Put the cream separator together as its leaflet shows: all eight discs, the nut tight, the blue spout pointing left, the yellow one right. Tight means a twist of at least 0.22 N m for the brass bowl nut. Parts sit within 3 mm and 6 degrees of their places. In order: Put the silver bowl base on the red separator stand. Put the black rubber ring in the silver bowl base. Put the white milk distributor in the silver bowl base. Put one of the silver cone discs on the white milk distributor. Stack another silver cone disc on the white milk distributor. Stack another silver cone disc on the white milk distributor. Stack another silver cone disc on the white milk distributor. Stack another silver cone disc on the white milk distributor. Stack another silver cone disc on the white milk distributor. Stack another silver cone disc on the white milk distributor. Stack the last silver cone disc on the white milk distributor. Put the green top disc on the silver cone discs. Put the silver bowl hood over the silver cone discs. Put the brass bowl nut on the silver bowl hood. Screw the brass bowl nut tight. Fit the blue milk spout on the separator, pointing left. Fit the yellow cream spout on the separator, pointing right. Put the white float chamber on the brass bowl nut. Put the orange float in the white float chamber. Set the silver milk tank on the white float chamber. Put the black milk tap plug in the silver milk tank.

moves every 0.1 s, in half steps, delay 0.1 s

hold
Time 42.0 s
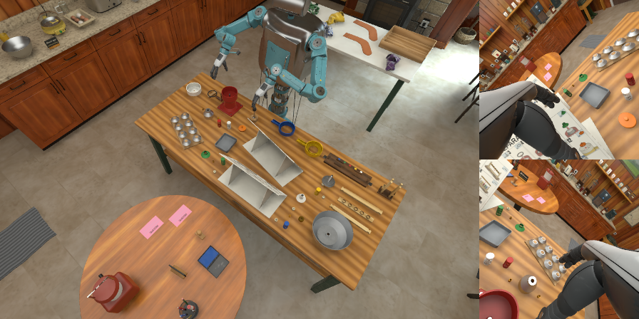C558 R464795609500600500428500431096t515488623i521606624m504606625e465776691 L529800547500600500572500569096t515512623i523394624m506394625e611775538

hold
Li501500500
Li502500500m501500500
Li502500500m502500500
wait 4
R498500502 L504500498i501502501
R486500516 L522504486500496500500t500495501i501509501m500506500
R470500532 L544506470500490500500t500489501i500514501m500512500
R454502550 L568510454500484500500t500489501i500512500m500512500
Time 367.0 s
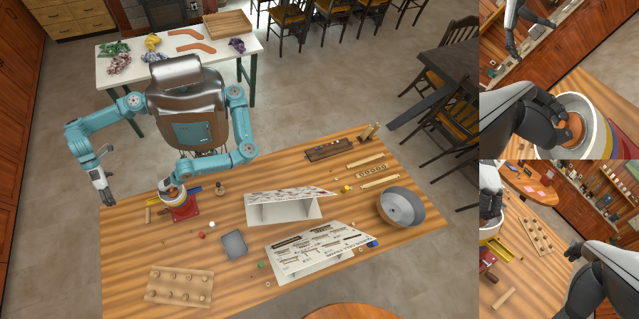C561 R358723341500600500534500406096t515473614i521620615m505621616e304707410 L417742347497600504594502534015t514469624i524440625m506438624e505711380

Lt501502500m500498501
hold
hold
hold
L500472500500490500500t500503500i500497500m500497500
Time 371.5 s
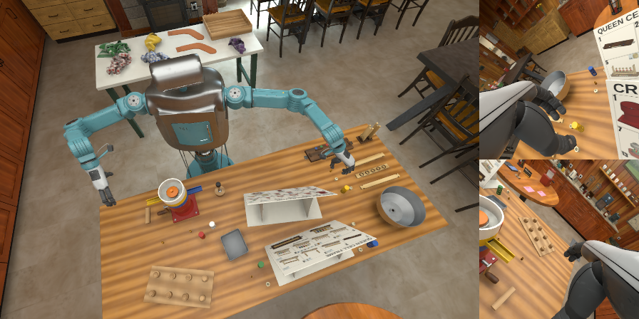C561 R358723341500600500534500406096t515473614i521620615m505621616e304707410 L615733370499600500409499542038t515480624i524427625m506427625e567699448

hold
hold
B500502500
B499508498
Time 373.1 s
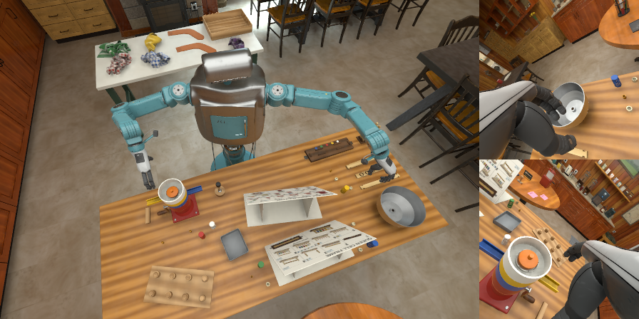C561 R401723361500600500522500402096t515473614i521620615m505621616e352707435 L660733360500600500415500553038t515480624i524427625m506427625e618699443

B489569479
B490568480
B490565481
B490562482
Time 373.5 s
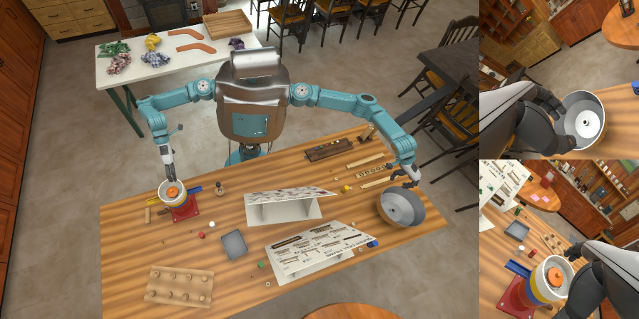C561 R425723370500600500516500401096t515473614i521620615m505621616e381707447 L683733353500600500419500558038t515480624i524427625m506427625e646699438

B491558483
B492553484
B492547485
B493541488
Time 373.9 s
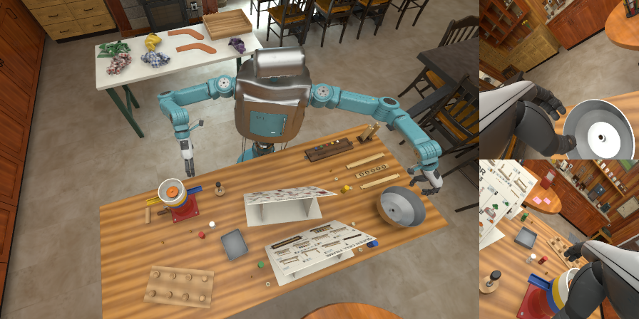C561 R444723376500600500511500401096t515473614i521620615m505621616e405707455 L701733345499600500422499562038t515480624i524427625m506427625e670699433

B495534490
B496526492
B497518494
B498510497
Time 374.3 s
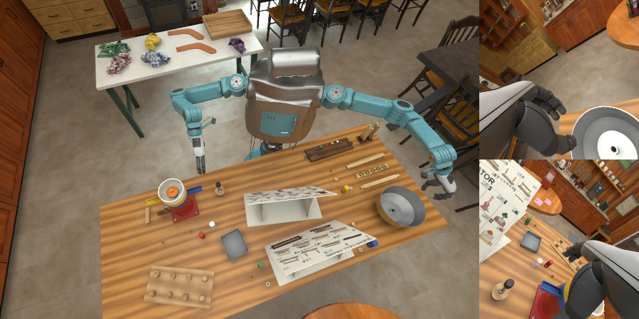C561 R455723379500600500508500400096t515473614i521620615m505621616e420707460 L711733341499600500424499564038t515480624i524427625m506427625e684699429

hold
hold
L496522500
L497548502
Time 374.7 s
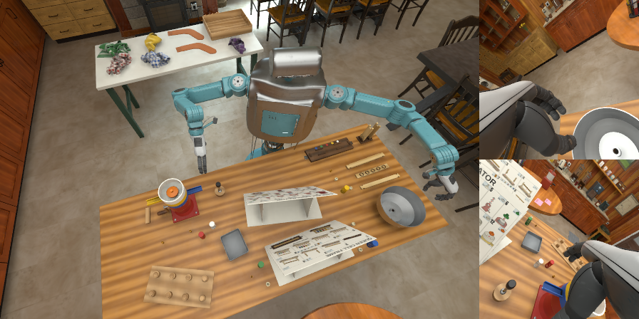C561 R456723379500600500508500400096t515473614i521620615m505621616e423707460 L712733340500600500424500565038t515480624i524427625m506427625e686699428

L497576502
L494592501
L490600503
L490602503
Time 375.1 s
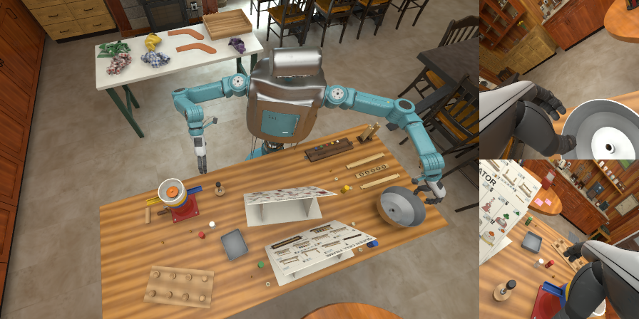C561 R456723379500600500508500400096t515473614i521620615m505621616e423707460 L711750341500600500424500565038t515480624i524427625m506427625e687700430

L492602502500502500500
L494602501
L497602502
L498600501
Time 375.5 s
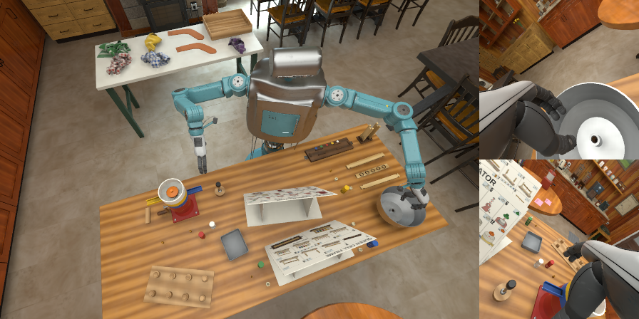C561 R456723379500600500508500400096t515473614i521620615m505621616e423707460 L709771341500600501424499565038t515480624i524427625m506427625e686703429

L500584500
L500564500
L498536501
hold
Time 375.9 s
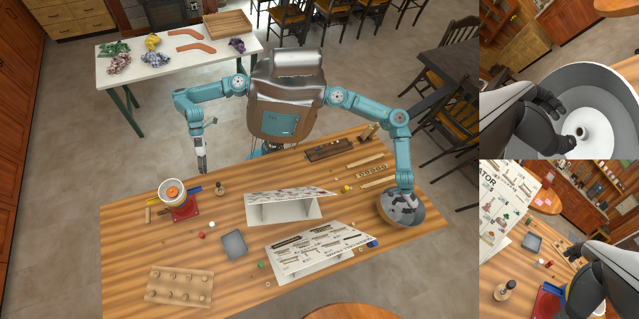C561 R456723379500600500508500400096t515473614i521620615m505621616e423707460 L709788342500600501424499565038t515480624i524427625m506427625e684710425

hold
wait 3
L502498499
hold
hold
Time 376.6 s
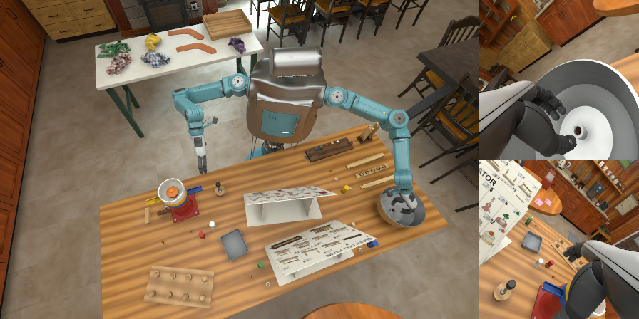C561 R456723379500600500508500400096t515473614i521620615m505621616e423707460 L709788341500600500424500565038t515480624i524427625m506427625e684710424

hold
L500528500
L499556498
L499564498
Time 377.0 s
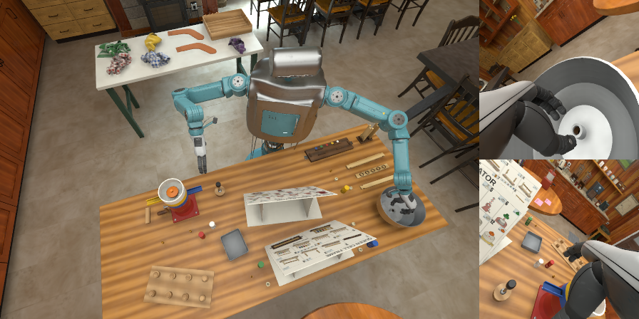C561 R456723379500600500508500400096t515473614i521620615m505621616e423707460 L709792341500600501424499565038t515480624i524427625m506427625e684711424

L500552500
L501530502
hold
hold
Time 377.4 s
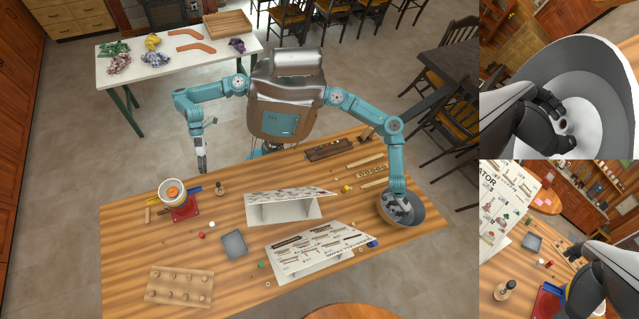C561 R456723379500600500508500400096t515473614i521620615m505621616e423707460 L709801341500600501424499565038t515480624i524427625m506427625e681717421

Lt500497500i500503500m500502500
L500500500t500492500i500509500m500508500
Lt500488500i500512500m500512500
Lt500489500i500511500m500511500
Lt500495499i499503499m500502499
